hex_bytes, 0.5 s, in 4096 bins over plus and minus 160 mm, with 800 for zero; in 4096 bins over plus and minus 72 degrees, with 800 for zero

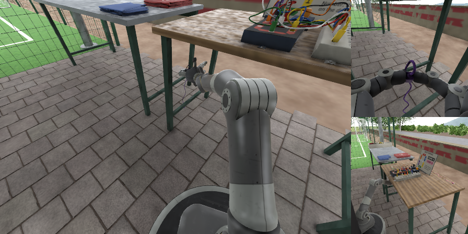R 84 443 882, -26 21 94, 96 -3 27, 7, tips 0 -17 157, 30 125 157, 0 14 160, -30 119 162. Base. Head 17 46. Camera 968, 0 72 70, 100 0 0

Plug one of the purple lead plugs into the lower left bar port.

800800800800800800FFF800800800800800800800800800800800800800800800800800
